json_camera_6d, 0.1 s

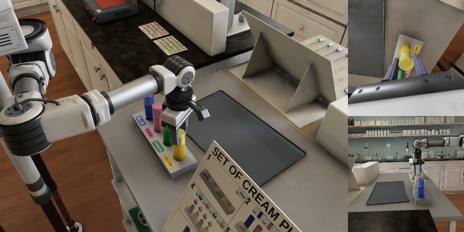R 16 58 928, 2 74 67, -51 59 -63, 37. Base. Camera 1654, -3 -74 -67
{"arm": {"position": [0.016, 0.058, 0.928], "rotation": [0.859, 0.330, -0.392, -0.512, 0.585, -0.629], "gripper": 0.037}, "base": [0.000, 0.000, 0.000]}

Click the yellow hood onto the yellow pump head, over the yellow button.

{"arm": {"position": [0.016, 0.058, 0.929], "rotation": [0.859, 0.332, -0.390, -0.511, 0.586, -0.629], "gripper": 0.049}, "base": [0.000, 0.000, 0.000]}
